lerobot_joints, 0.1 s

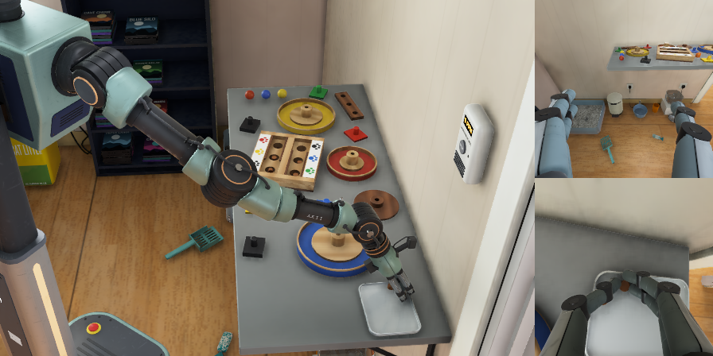R joints 5 57 35 56 -40 87, 344 -836 25, 23 -42 -88, -66 -73 17, 6, tips 0 -13 146, 12 6 146, -12 14 148. L joints -8 44 85 119 -52 -4, 516 335 138, 61 -72 -34, -78 -62 -8, 126, tips 0 75 145, 12 -74 147, -12 -74 147. Torso joints 824. Base. Camera -709 -1155 1213, 65 43 -63, 56 -83 0
{"right_j1.pos": 5.4, "right_j2.pos": 57.3, "right_j3.pos": 35.5, "right_j4.pos": 55.7, "right_j5.pos": -39.9, "right_j6.pos": 87.4, "right_grip.pos": 4, "right_thumb_x.pos": 0.0, "right_thumb_y.pos": -12.5, "right_thumb_z.pos": 146.0, "right_index_x.pos": 11.5, "right_index_y.pos": 6.4, "right_index_z.pos": 146.0, "right_middle_x.pos": -11.5, "right_middle_y.pos": 13.9, "right_middle_z.pos": 147.8, "left_j1.pos": -7.6, "left_j2.pos": 44.3, "left_j3.pos": 84.5, "left_j4.pos": 118.7, "left_j5.pos": -52.2, "left_j6.pos": -4.2, "left_grip.pos": 100, "left_thumb_x.pos": 0.0, "left_thumb_y.pos": 75.1, "left_thumb_z.pos": 145.4, "left_index_x.pos": 11.5, "left_index_y.pos": -74.1, "left_index_z.pos": 146.5, "left_middle_x.pos": -11.5, "left_middle_y.pos": -74.1, "left_middle_z.pos": 146.5, "t1.pos": 823.6, "forward.pos": 0.0, "left.pos": 0.0, "turn_left.pos": 0.0}

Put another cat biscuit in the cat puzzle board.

{"right_j1.pos": 3.9, "right_j2.pos": 58.1, "right_j3.pos": 37.3, "right_j4.pos": 56.2, "right_j5.pos": -40.4, "right_j6.pos": 88.8, "right_grip.pos": 0, "right_thumb_x.pos": 0.0, "right_thumb_y.pos": -9.0, "right_thumb_z.pos": 144.8, "right_index_x.pos": 11.5, "right_index_y.pos": 7.0, "right_index_z.pos": 146.0, "right_middle_x.pos": -11.5, "right_middle_y.pos": 7.9, "right_middle_z.pos": 145.7, "left_j1.pos": -7.6, "left_j2.pos": 44.3, "left_j3.pos": 84.6, "left_j4.pos": 118.6, "left_j5.pos": -52.2, "left_j6.pos": -4.2, "left_grip.pos": 100, "left_thumb_x.pos": 0.0, "left_thumb_y.pos": 75.2, "left_thumb_z.pos": 145.4, "left_index_x.pos": 11.5, "left_index_y.pos": -74.1, "left_index_z.pos": 146.5, "left_middle_x.pos": -11.5, "left_middle_y.pos": -74.1, "left_middle_z.pos": 146.5, "t1.pos": 823.6, "forward.pos": -0.1, "left.pos": 0.1, "turn_left.pos": 0.0}
